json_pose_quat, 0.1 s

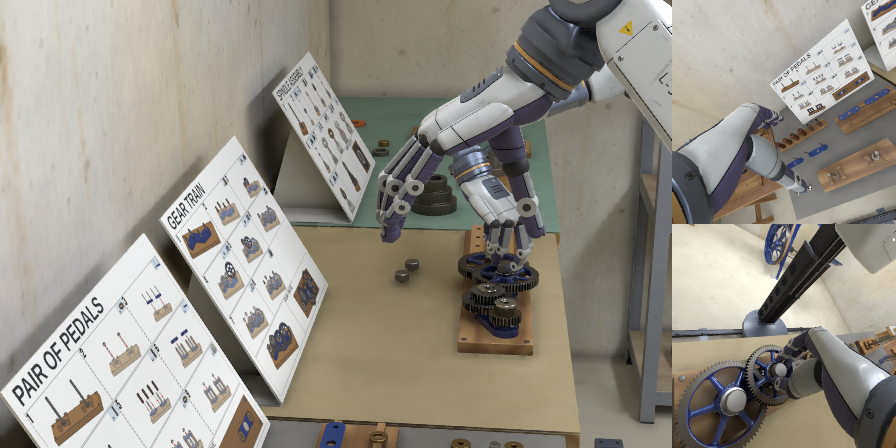R 390 -436 85, 0 0 -100, -74 68 0, 18, tips 14 30 124, 23 62 125, 7 62 125, -10 40 59, -21 40 54. L 441 337 418, 0 0 -100, -100 0 0, 96, tips 15 12 123, 21 -106 124, 4 -106 125, -13 -107 122, -28 -104 102. Base. Camera 422 1222 727, 13 -93 -33, -99 -14 -2
{"right": {"position": [0.390, -0.436, 0.085], "rotation": [0.003, 0.402, -0.916, 0.001], "gripper": 0.018, "thumb": [0.014, 0.030, 0.124], "index": [0.023, 0.062, 0.125], "middle": [0.007, 0.062, 0.125], "ring": [-0.010, 0.040, 0.059], "little": [-0.021, 0.040, 0.054]}, "left": {"position": [0.441, 0.337, 0.418], "rotation": [0.000, 0.707, -0.707, 0.000], "gripper": 0.096, "thumb": [0.015, 0.012, 0.123], "index": [0.021, -0.106, 0.124], "middle": [0.004, -0.106, 0.125], "ring": [-0.013, -0.107, 0.122], "little": [-0.028, -0.104, 0.102]}, "base": [0.000, 0.000, 0.000]}

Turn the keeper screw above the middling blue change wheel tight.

{"right": {"position": [0.388, -0.434, 0.085], "rotation": [0.000, 0.144, -0.990, 0.000], "gripper": 0.003, "thumb": [0.016, 0.041, 0.121], "index": [0.023, 0.058, 0.124], "middle": [0.006, 0.057, 0.124], "ring": [-0.010, 0.041, 0.058], "little": [-0.021, 0.040, 0.053]}, "left": {"position": [0.440, 0.337, 0.417]}}
